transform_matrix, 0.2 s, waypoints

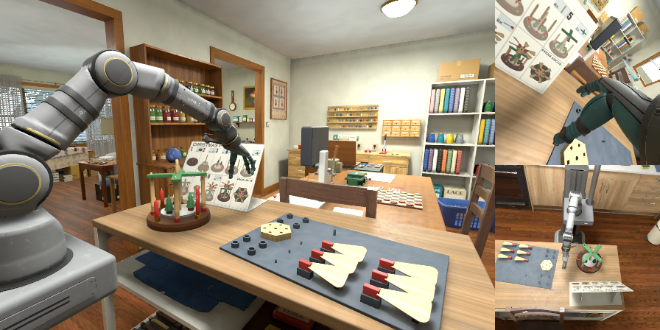R 645 -79 1021, 3 0 -100, 98 -20 3, 81, tips 13 -10 103, 20 87 105, 5 89 105. Base. Camera -78 -561 1190, 84 53 -16, 53 -85 0
matrix: 0.198 0.980 0.033 0.645 0.980 -0.198 0.001 -0.079 0.008 0.032 -0.999 1.021; gripper: 0.081; thumb: 0.013 -0.010 0.103; index: 0.020 0.087 0.105; middle: 0.005 0.089 0.105
base: 0.000 0.000 0.000

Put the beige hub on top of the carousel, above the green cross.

matrix: 0.092 0.995 0.023 0.620 0.996 -0.092 -0.003 -0.189 -0.001 0.023 -1.000 0.981; thumb: 0.013 -0.010 0.104; index: 0.020 0.090 0.104; middle: 0.005 0.090 0.105
